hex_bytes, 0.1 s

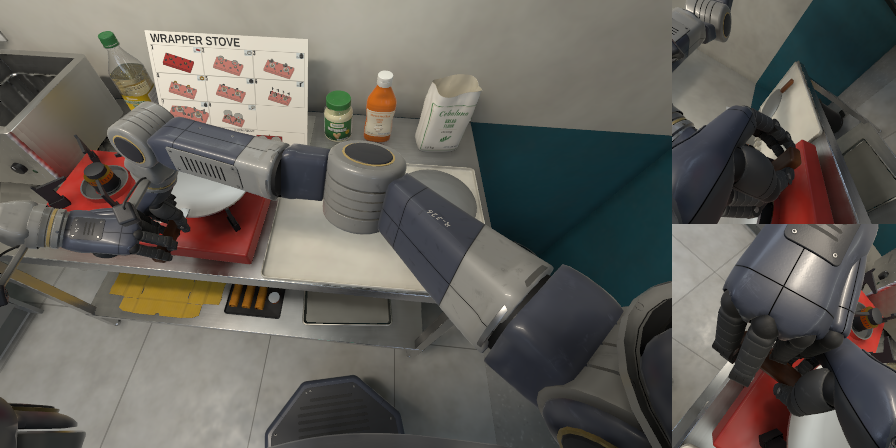R -303 521 322, 30 95 2, -95 30 5, 3, tips 14 42 123, 22 63 124, 1 57 123, -10 43 56, -22 42 51. L -323 506 261, 28 92 26, -96 27 5, 17, tips 10 -33 123, 25 -63 126, 6 -66 126, -11 -43 56, -22 -42 51. Base. Head -7 57. Camera 665, 0 84 54, 100 0 0

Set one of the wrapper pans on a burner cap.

7FE7F87D3800800800FFF8008008008008008008008008008008008008008008007FF8037FA800800800FC4800800800800800800800800800800800800800800800800800800800800
